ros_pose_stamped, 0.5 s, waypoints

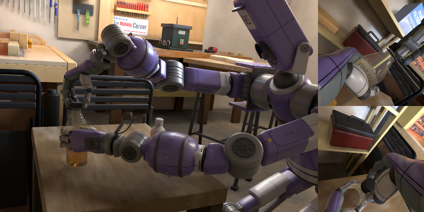R 757 -209 189, 1 -1 -100, 74 -68 1, 30, tips 10 23 124, 24 69 126, 4 67 126, -13 63 122. L 761 -232 98, 17 -98 -11, -99 -17 0, 26, tips 16 -22 122, 21 -68 123, 4 -57 123, -12 -64 120. Camera 924 650 410, -44 -87 -23, -90 43 11
right_pose: {position: {x: 0.7574, y: -0.2090, z: 0.1887}, orientation: {x: 0.916, y: 0.402, z: 0.002, w: 0.004}}
right_gripper: {position: 0.0297}
right_thumb: {thumb_x: 0.0096, thumb_y: 0.0235, thumb_z: 0.1237}
right_index: {index_x: 0.0235, index_y: 0.0689, index_z: 0.1256}
right_middle: {middle_x: 0.0037, middle_y: 0.0674, middle_z: 0.1260}
right_ring: {ring_x: -0.0126, ring_y: 0.0631, ring_z: 0.1216}
left_pose: {position: {x: 0.7607, y: -0.2316, z: 0.0975}, orientation: {x: 0.568, y: -0.481, z: 0.511, w: 0.430}}
left_gripper: {position: 0.0258}
left_thumb: {thumb_x: 0.0159, thumb_y: -0.0218, thumb_z: 0.1222}
left_index: {index_x: 0.0212, index_y: -0.0681, index_z: 0.1232}
left_middle: {middle_x: 0.0036, middle_y: -0.0571, middle_z: 0.1230}
left_ring: {ring_x: -0.0124, ring_y: -0.0637, ring_z: 0.1196}

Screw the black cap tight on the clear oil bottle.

right_pose: {position: {x: 0.7412, y: -0.2080, z: 0.2581}, orientation: {x: 0.914, y: 0.406, z: 0.002, w: 0.004}}
right_gripper: {position: 0.0451}
right_thumb: {thumb_x: 0.0143, thumb_y: 0.0167, thumb_z: 0.1238}
right_index: {index_x: 0.0216, index_y: 0.0765, index_z: 0.1255}
right_middle: {middle_x: 0.0037, middle_y: 0.0764, middle_z: 0.1250}
right_ring: {ring_x: -0.0127, ring_y: 0.0768, ring_z: 0.1216}
left_pose: {position: {x: 0.7610, y: -0.2315, z: 0.0970}, orientation: {x: 0.568, y: -0.481, z: 0.513, w: 0.429}}
left_gripper: {position: 0.0512}
left_thumb: {thumb_x: 0.0152, thumb_y: -0.0085, thumb_z: 0.1235}
left_index: {index_x: 0.0212, index_y: -0.0852, index_z: 0.1246}
left_middle: {middle_x: 0.0036, middle_y: -0.0811, middle_z: 0.1241}
left_ring: {ring_x: -0.0124, ring_y: -0.0798, ring_z: 0.1216}
